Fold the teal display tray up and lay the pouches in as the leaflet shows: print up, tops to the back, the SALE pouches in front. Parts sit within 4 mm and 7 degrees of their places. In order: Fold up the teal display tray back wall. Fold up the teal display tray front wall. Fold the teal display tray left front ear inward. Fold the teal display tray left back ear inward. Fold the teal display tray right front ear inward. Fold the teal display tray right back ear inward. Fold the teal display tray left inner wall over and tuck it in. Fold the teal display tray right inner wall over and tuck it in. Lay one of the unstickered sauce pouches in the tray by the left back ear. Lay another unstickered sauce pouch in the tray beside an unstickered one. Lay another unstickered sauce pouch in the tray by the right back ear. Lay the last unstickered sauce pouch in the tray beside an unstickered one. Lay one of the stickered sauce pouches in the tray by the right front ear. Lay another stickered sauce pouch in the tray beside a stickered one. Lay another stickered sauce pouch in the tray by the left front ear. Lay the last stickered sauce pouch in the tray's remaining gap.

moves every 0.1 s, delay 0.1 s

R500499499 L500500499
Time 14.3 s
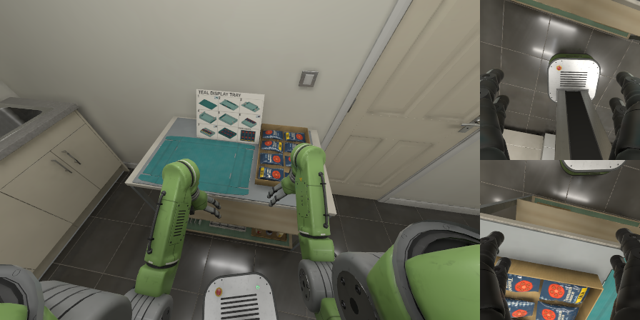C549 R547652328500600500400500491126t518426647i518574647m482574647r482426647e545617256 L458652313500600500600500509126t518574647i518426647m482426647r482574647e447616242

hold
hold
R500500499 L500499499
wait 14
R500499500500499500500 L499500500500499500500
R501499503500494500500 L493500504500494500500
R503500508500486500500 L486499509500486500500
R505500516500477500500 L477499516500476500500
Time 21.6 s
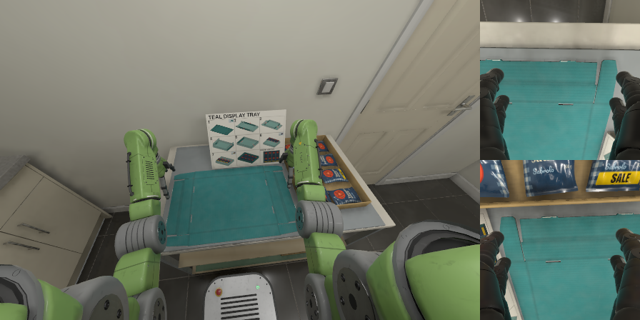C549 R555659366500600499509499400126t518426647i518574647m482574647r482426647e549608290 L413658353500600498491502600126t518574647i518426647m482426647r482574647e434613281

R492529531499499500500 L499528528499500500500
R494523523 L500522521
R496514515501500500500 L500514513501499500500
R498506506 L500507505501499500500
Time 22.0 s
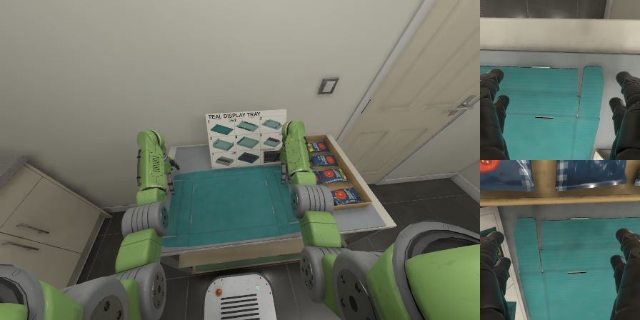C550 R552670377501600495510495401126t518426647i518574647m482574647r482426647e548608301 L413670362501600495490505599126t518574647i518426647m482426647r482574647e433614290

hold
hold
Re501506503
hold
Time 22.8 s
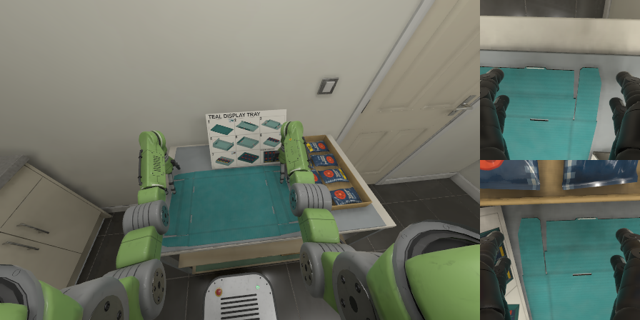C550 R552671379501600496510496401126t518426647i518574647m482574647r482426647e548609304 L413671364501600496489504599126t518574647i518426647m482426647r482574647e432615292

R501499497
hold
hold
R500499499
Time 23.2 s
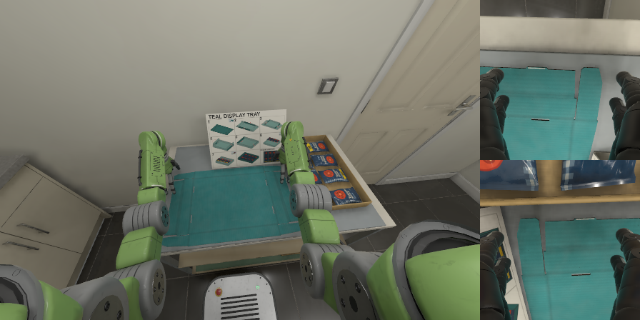C550 R552671379501600496510496401126t518426647i518574647m482574647r482426647e548610304 L413671364501600496489504599126t518574647i518426647m482426647r482574647e432615292

hold
R500502499 L500502499
R500507499 L501507499
R500513499 L501512499
R499517500500500501500 L500517500
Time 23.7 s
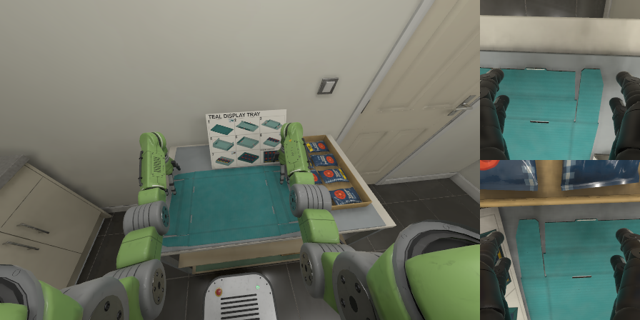C550 R552673379501600496510496401126t518426647i518574647m482574647r482426647e548610304 L413673364501600496489504599126t518574647i518426647m482426647r482574647e432616292

R499517499 L500517499
R500513498500500500500 L500513499
R501508495 L500507496
R501503491 L501502491
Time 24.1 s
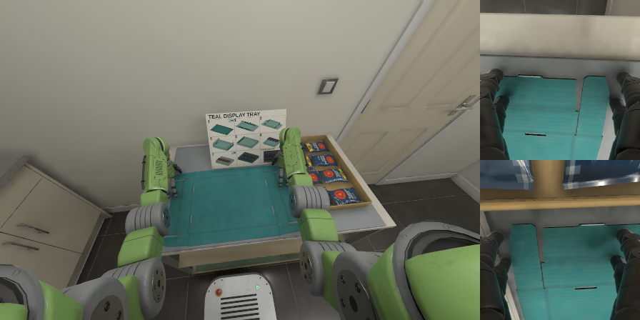C550 R552680379500600495510495401126t518426647i518574647m482574647r482426647e548613304 L413680364501600496489505599126t518574647i518426647m482426647r482574647e432618292

R502501486 L502500486
R502500483 L502500483
R502500482r500502501 L502500482
R502500481 L502500482r500498501
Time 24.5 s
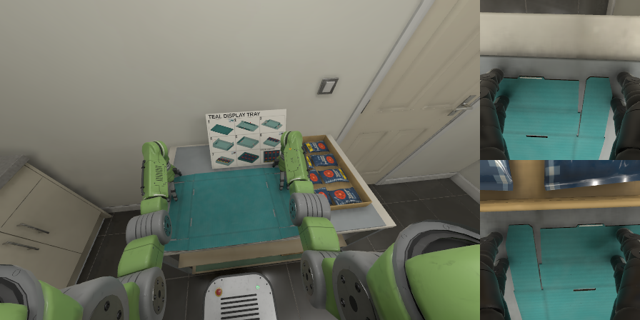C550 R552680374500600496510496401126t518425646i518574647m482574647r482424646e548615299 L413680359501600497489504599126t518574646i518426647m482426647r482575646e433621287

R502500483r500503501 L502500484
R502500486t500502501 L501500487
R501499492 L501499491r500497501
R500498497r500503501 L500498496
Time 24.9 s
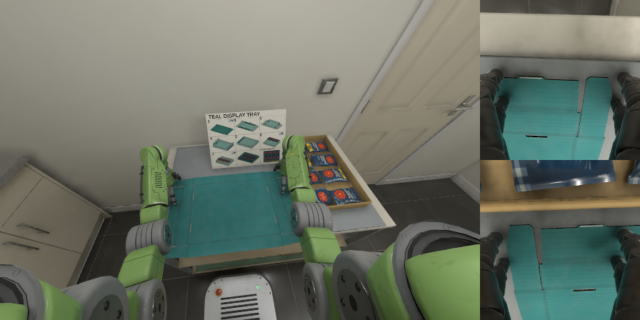C550 R553680368500600496510496401126t518426647i518574647m482574647r482425646e548618293 L414680353501600497489503599126t518574646i518426647m482426647r482575646e435623281

R500492500 L500492500
R500483501r500501500 L500482501
R500478500t500499500r500499500 L501477501r500501500
R500479498 L501480499
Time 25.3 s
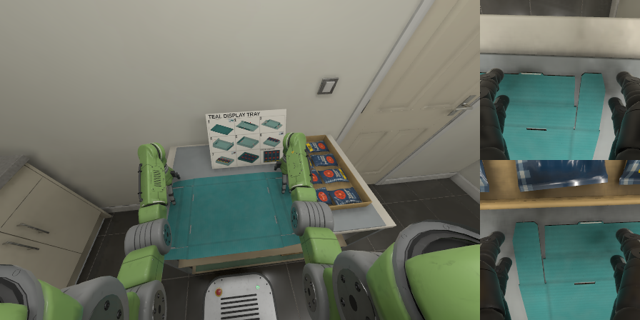C550 R553675368500600496510496401126t518427647i518574647m482574647r482428647e548616293 L414675353501600496489504599126t518574647i518426647m482426647r482573647e435622281

R500486498 L500486498
R500493499 L500493498
hold
hold
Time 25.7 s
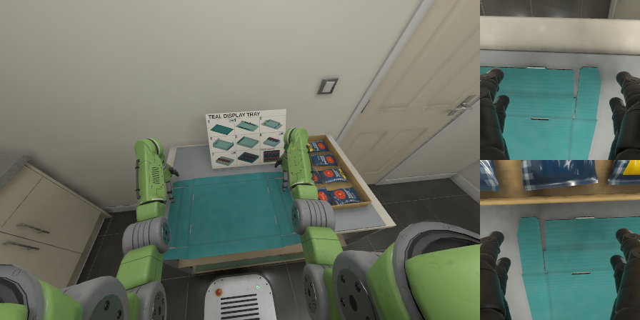C549 R553670368500600496510496401126t518426647i518574647m482574647r482426647e548614294 L414670353501600496489504599126t518574647i518426647m482426647r482574647e434619282

hold
hold
R499499492t500503500i500497500m500497500r500503500 L505499499t500497500i500503500m500503500r500497500
R497498484t500509500i500492500m500492500r500508500 L511498500t500491500i500509500m500509500r500491500
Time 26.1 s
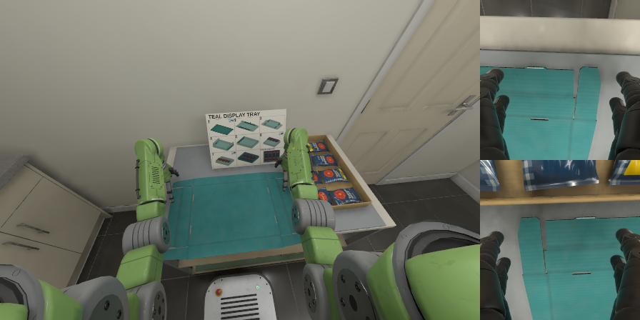C550 R553670368500600496510496401126t518426647i518574647m482574647r482426647e548614293 L414670353501600496489504599126t518574647i518426647m482426647r482574647e434619282

R495497474501500500500t500512500i500488500m500488500r500511500 L519498500t500488500i500512500m500512500r500488500
R494497466t500510499i500489499m500489499r500511499 L525498500501500501500t500489500i500511500m500511500r500489500
R493497462501500500500t500508499i500489499m500489499r500511499 L528498501t500492500i500511500m500511500r500490500
R493497462501499500500t500505500i500489500m500489500r500511500 L529497502501500500500t500494500i500511500m500511500r500490500
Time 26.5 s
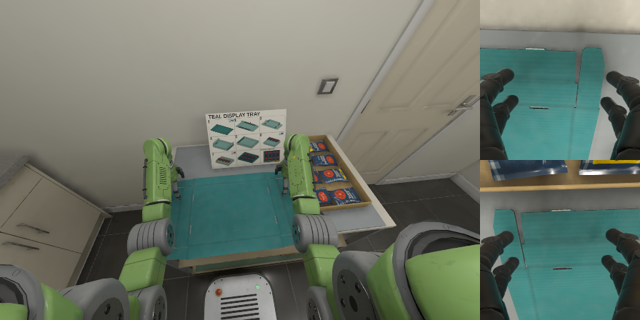C550 R551669356500600497510497401106t518439647i518560647m482560647r482439647e547616283 L423670353500600497489503599106t518561647i518439647m482439647r482561647e438620281

R493497462501499501500t500505500i500488500m500488500r500512500 L529497502501500500500t500495500i500511500m500511500r500490500
R492498462t500506500i500487499m500487499r500513500 L528498501502500500500t500495500i500511500m500511500r500490500
R487498462500500500500t500507500i500488495m500488495r500512496 L528498501t500494499i500511496m500511496r500490498
R482499461t500508499i500487489m500487489r500512490 L528497502t500492500i500511492m500511492r500489495
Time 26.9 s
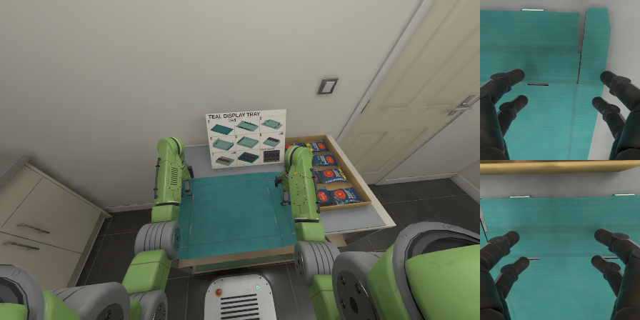C549 R547668341500600500511500401084t518446647i518546646m482546646r482453646e545619266 L435669355499600498489502599086t518554647i518452647m482452647r482549647e442621280

R476500459t500509500i500488486m500488486r500513485 L528497502501500499500t500491500i500512487m500512487r500488490
R472501459t500509496i500496493m500496493r500504493 L526498502t500491497i500506491m500506491r500488485
R470501459t500510493i500497494m500497494r500504494 L521499504500500500500t500491493i500504493m500504493r500496493
R470501459t500509489r500501497 L515499506499500500500t500492490i500503495m500503495r500497493
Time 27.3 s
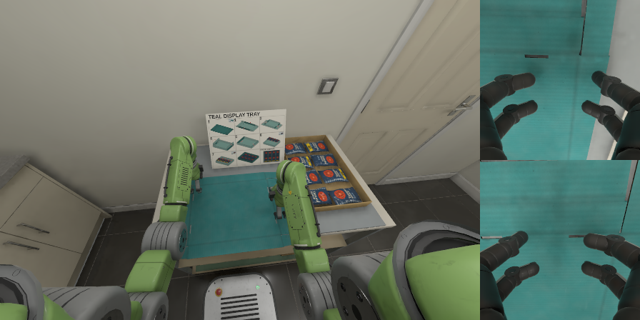C549 R537668324500600501511501401061t518457645i518534634m482534634r482466634e545620250 L446668356500600499489501599061t518543645i518465635m482465635r482533635e446622281

R469501459t500507491 L510501507497500499500t500493491
R469502459 L507501508497500499500t500496494
R470502459t500503495r500500499 L506501509497500499500t500497496
R470502459t500503497i500499499m500499499r500501499 L506501508497500500500t500497496
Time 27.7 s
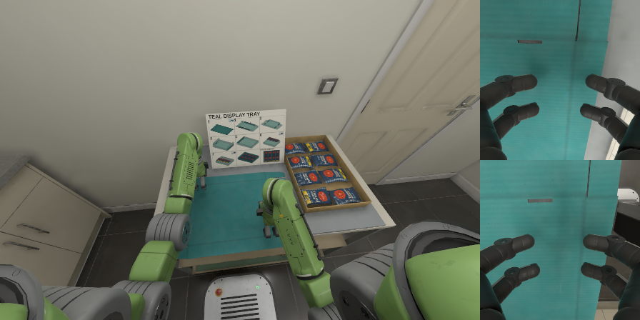C549 R524668307501600500511500401051t518466634i518532631m482532631r482468631e549621237 L451669360500600495489505599050t518535635i518468631m482468631r482532631e448619286

R470502460t500502501i500494498m500494498r500506498 L506501508497500500500t500498500i500503499m500503499r500497499
R471503462500500501500t500499501i500501500m500501500r500499500 L505501508497500499500t500497501i500507498m500507498r500493498
R473506468t500500498i500501500m500501500r500499500 L505501508497500499500t500500498i500499500m500499500r500501500
R475510474501500501500i500503501m500503501r500497501 L506501508497500500500t500500497r500502501
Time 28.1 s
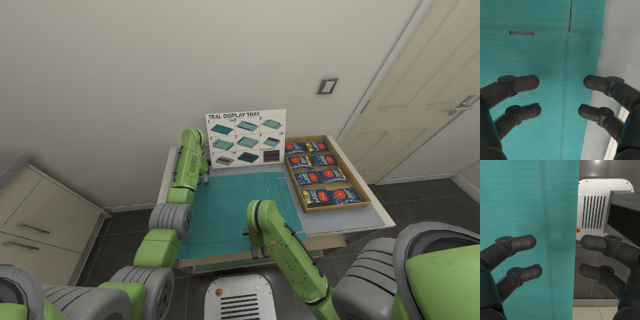C549 R511669291501600501511501401047t518467634i518530630m482530630r482470630e557622232 L453670363501599489489511599043t518532634i518472629m482472629r482528630e449616293

R477512479502500501500 L506501508497500500500
R478512482502500501500 L506501508497500499500
R478513483502500501500 L506501508497500499500
R479512483502500501500 L505500508497500499500
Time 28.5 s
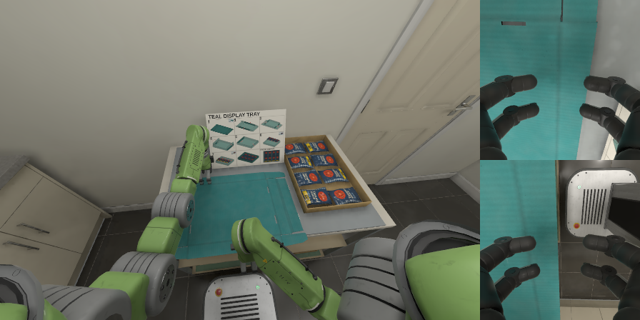C549 R502674283500600505511505401048t518468630i518532631m482532631r482468631e562627235 L456671367501599484489516598048t518532631i518468630m482468630r482531631e450612299

R484509486 L504500505
R489506491501500501500 L503500503499500500500
R494503495
R498501497
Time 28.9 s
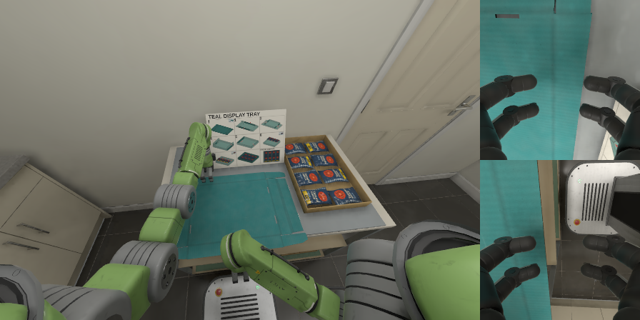C550 R496678279500600507511507401048t518468630i518532631m482532631r482468631e563630239 L457671369502598481490519598048t518532631i518468630m482468630r482531631e451609304

hold
hold
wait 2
R499500500
L500499500
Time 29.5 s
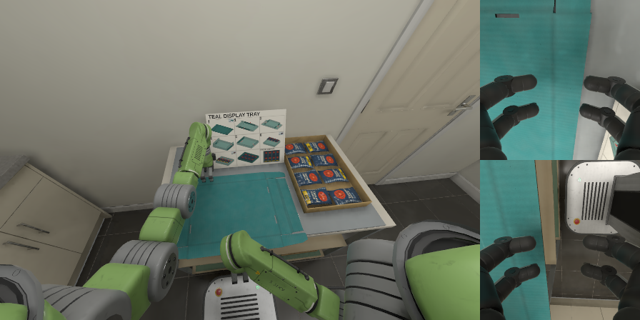C549 R495678278499600507511507401048t518468630i518532631m482532631r482468631e563630239 L457671369502598481490519598048t518532631i518468630m482468630r482531631e451609304

R500500500
hold
hold
hold
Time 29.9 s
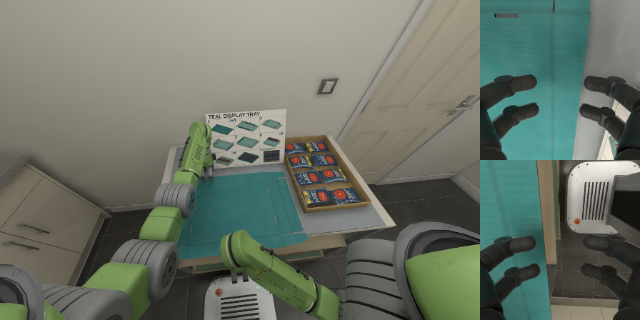C549 R495678279499600507511507401048t518468630i518532631m482532631r482468631e562630239 L457671370502598481490519598048t518532631i518468630m482468630r482531631e451609305

R500505499
R500509499
R501513499
R501514499
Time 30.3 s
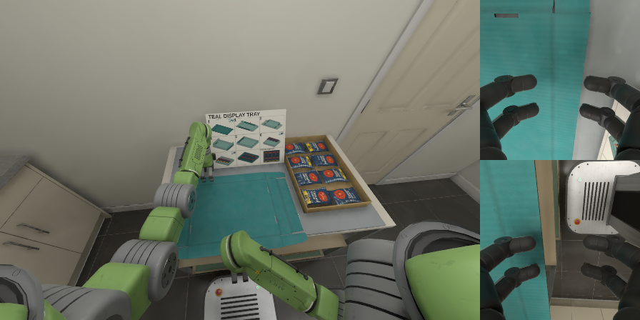C549 R495681279499600507511507401048t518468630i518532631m482532631r482468631e563631239 L457671370502598481490519598048t518532631i518468630m482468630r482531631e451609305

R500512499
R500509499
R501507499
R501506498 L500499497
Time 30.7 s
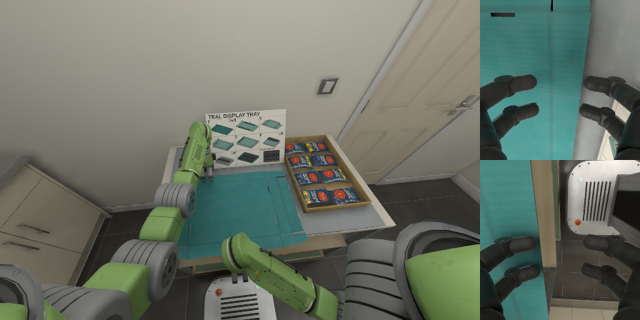C549 R495685279499600507511507401048t518468630i518532631m482532631r482469630e563633239 L457671370502598481490519598048t518532631i518468630m482468630r482531631e451609305

Rt500500501 L500500494
L501500490499500500500
R500501499r500499501 L502501486498500500500
R500500499 L502501486498500499500
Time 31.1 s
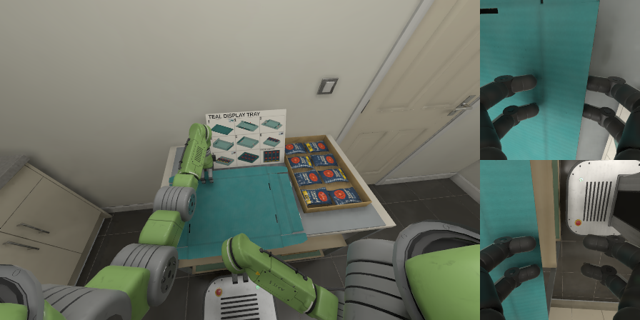C549 R495686279499600508511508401048t518468630i518532631m482532631r482468630e564633238 L458671367502598480489520597048t518532631i518468630m482468630r482532631e451610303

R500496499t500500501 L501502490498500499500
R500491499t500500501r500499501 L499502495
R500481500 L499507499
R500472502 L500511501
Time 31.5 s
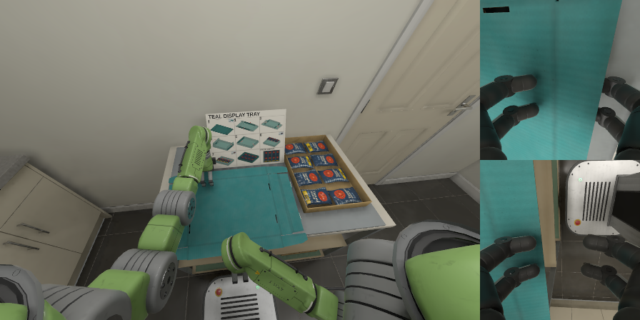C549 R495683279499600507511507401048t518468631i518532631m482532631r482468631e563632239 L458672364503598478490522597048t518532631i518468630m482468630r482532631e451611300

R499472513499500500500 L500513502
R497477527t500500499r500501499 L499513502
R494486542498500499500 L499513502
R493494553498500499500 L499511502r500501499
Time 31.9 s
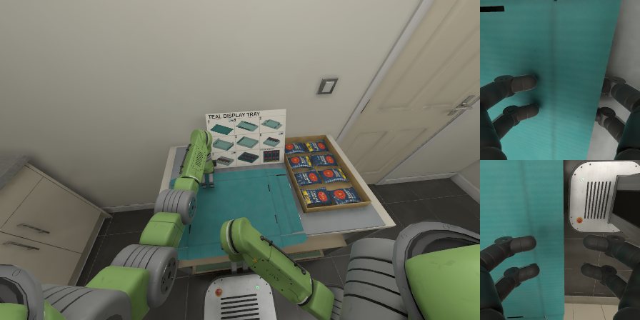C549 R495673287499600506511506401048t518468631i518532631m482532631r482468631e558629240 L458678365502597477490523597048t518532631i518468630m482468630r482532631e451613302

R492498559498500500500 L500507501
R493499559498500500500 L500503500
R494499557499500500500
R494502554499500500500
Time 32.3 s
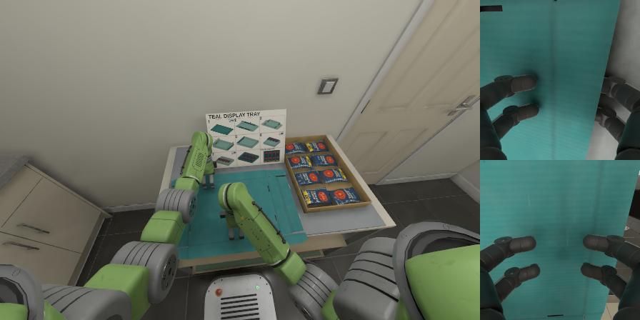C550 R492672312500600501511501401048t518468630i518532631m482532631r482468630e542628251 L458681365503597477490523597048t518532631i518468630m482468630r482533631e451613302

R494511545 Li500500501m500500501
R495519535 Lr500499499
R497524521
R499524510
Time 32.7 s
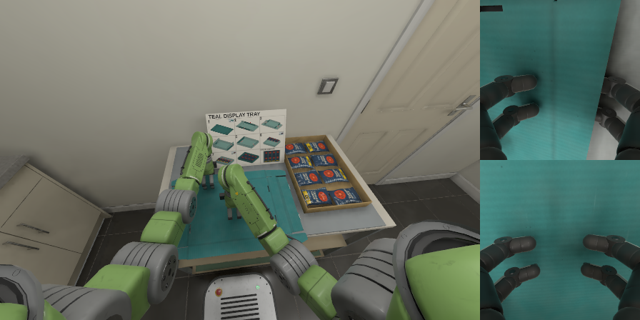C550 R490678330500600499511499401048t518468630i518532631m482532631r482468630e533627266 L458681365503597477490523597048t518532631i518468630m482468630r482533631e451614302

R500521502
R500517498501500500500t500499501r500499501
R500517497r500497502
R500517497t500498502 L500496501501500500500t500498499r500496499
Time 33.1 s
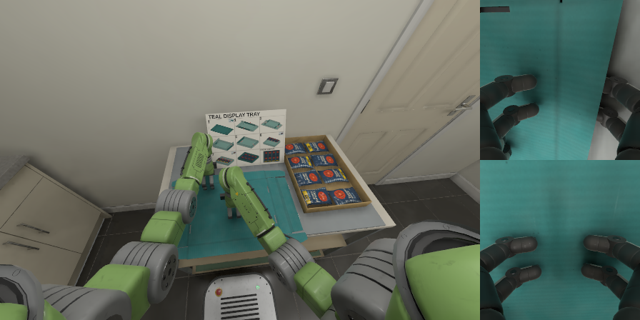C549 R490683332499600500511500401047t518469629i518532629m482532629r482470629e532630268 L458682365502597477490523597050t518534632i518468631m482468631r482535631e451614303

R501516497t500497503m500500502r500496503 Lt500497499
Ri500500503m500500503 Lt500496498r500494498
Rr500495503
Ri500500504r500495504 Lt500496498r500493497
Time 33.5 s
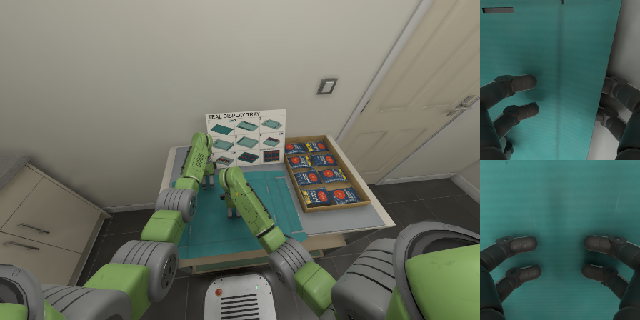C549 R489684333499600501511501401047t518470629i518532628m482532629r482470629e532630269 L458682365502597477490524597050t518534632i518468631m482468631r482535632e451614304

Rt500496504m500500504r500494504 Lt500495497
Ri500500505 L500493500r500493497
L500489497502500500500r500492497
Rt500495503m500500504r500493504 L501484492503499500500
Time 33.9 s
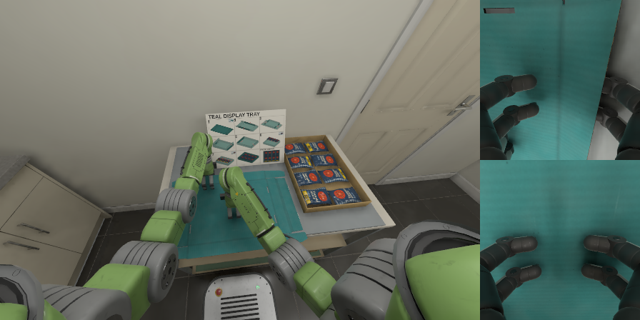C549 R489684333499600500511501401047t518470630i518532629m482532629r482470630e532630268 L458682365502597476490524597050t518534632i518468631m482468631r482535632e451614303

Rt500495503r500493504 L502480487t500494497r500491496
Rt500494503m500500504r500492504 L502482481t500493498
R501516497t500494503i500500505r500492504 L503487478502500501500r500490496
L503494476t500492498r500489495
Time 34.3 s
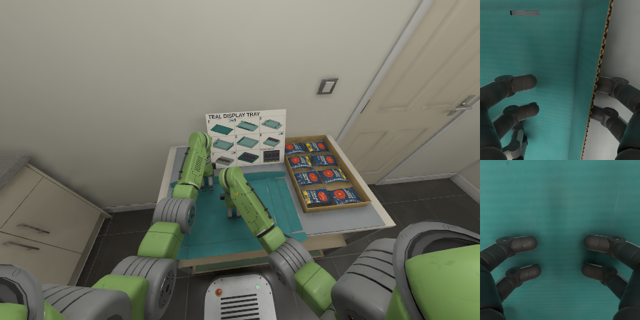C549 R489684332499600500511500401047t518469630i518532630m482532630r482470630e532630268 L458676359503598479489522597051t518535632i518468631m482468631r482535632e451616297

Rr500491504 L503500476t500491498r500488495
L503506478t500490498r500488495
Rt500495503 L503511481t500490498r500488496
Ri500501504 L502511486t500490498
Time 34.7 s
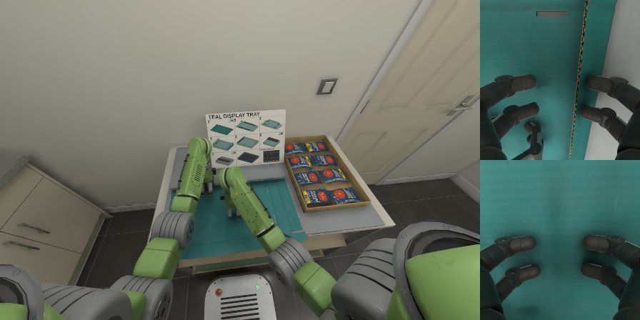C549 R489684333499600500511500401048t518468631i518532630m482532631r482469631e531630269 L459676352502598481489519598051t518535632i518468631m482468631r482529628e451620288

Rm500502503r500491503 L502509491t500490499
Ri500502504 L501509492497500499500t500490500r500496501
L501508493t500489500r500497502
Rt500495502r500491503 L501504497498500499500r500498502
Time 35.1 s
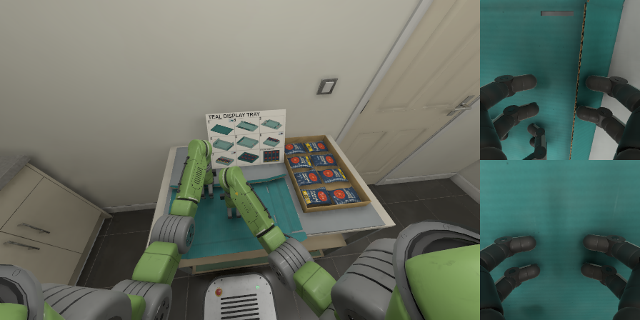C549 R489684333499600500511500401048t518468631i518532630m482532631r482468631e531630269 L459676351502598482489518598050t518534632i518468631m482468631r482527628e451621286

L500498502501500500500t500489499r500500502
Ri500502504 L500489508505499500500r500501502
Rt500496502 L499483508509499501500r500504501
Rt500497502 L501486490511500501500t500496499r500505501
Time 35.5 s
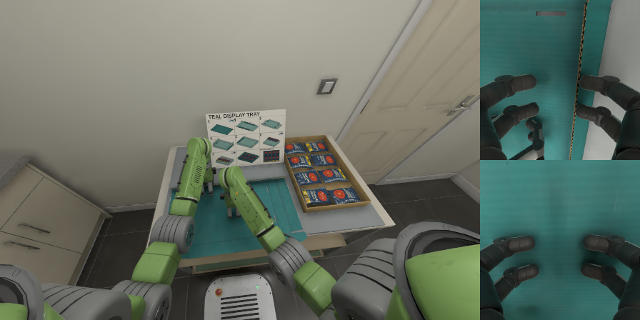C549 R489683333499600500511500401049t518467631i518532630m482532631r482467631e531630270 L459672354501599488489512599043t518527632i518468631m482468631r482527630e451621286

Ri500503504m500503503r500493503 L504492467511500501500t500503499
L506497447510500501500t500507499
Rt500498501 L507501437509500502500t500507499r500502500
L507504432508500501500r500501500
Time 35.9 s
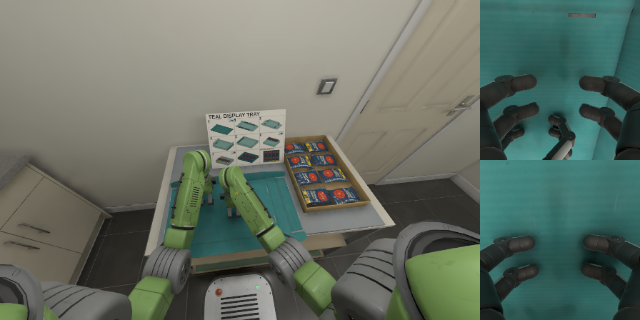C549 R489683334499600500511500401049t518467631i518532630m482532631r482467631e531630270 L461669338500600505489495599045t518529631i518468631m482468631r482531631e450627267

Rt500499501r500494503 L508506431507500501500t500502500
L508507432507500501500
Rt500500501i500504504 L508507435507500501500
L507510440506500501500
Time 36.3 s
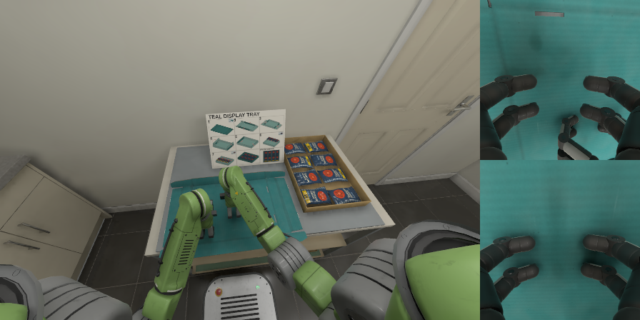C549 R489684334499600500511500401049t518467631i518532630m482532631r482467631e531630270 L464670309498598519489481598047t518532631i518468631m482468631r482532631e444634233

Rm500504503 L505512448505500501500
Rt500501501r500495503 L503511462504500500500
L502508476503500500500
Rt500501501i500504504 L501505489
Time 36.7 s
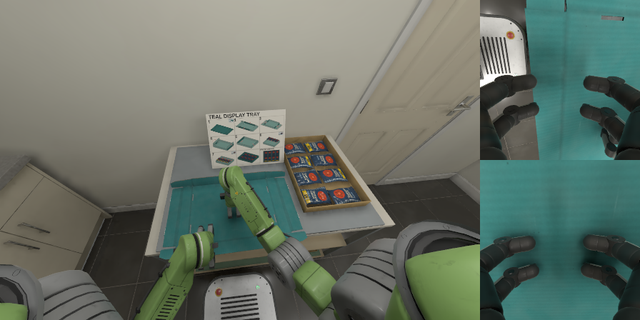C549 R489684334499600500511501401049t518467631i518532630m482532631r482467631e531630271 L466674289497596528489472595048t518532631i518468631m482468631r482532631e428632212

Rt500501501i500504504
Rt500501501
Rt500502501
hold
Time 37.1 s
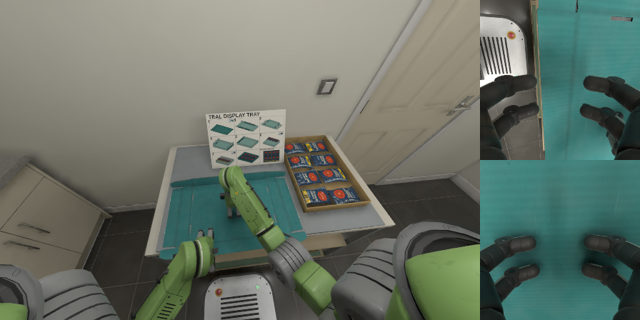C549 R489684334499600500511501401049t518468631i518533630m482533631r482468631e531630270 L466675287496596528489472595048t518532631i518468631m482468631r482532631e423631210

hold
L500501502
L501502504
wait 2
L500502502
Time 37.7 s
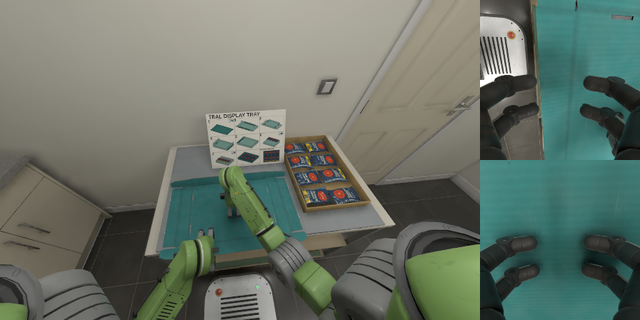C549 R489684334499600500511501401048t518469631i518533630m482533631r482468631e531630270 L466675288497596528489472595048t518532631i518468631m482468631r482532631e424631211

L500507502
Ri500503504 L500513502
L500519502
Rm500502503 L500522502
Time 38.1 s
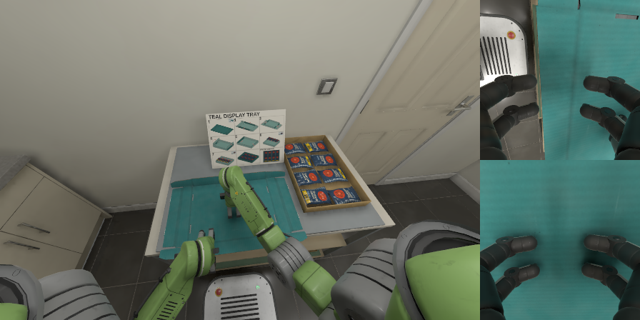C549 R489684334499600501511501401048t518469631i518533630m482533631r482468631e531630270 L466678288496596528489472595048t518532631i518468631m482468631r482532631e424632210

L499517505501500500500
L499510509
L498504511
Rr500495502 L498499512
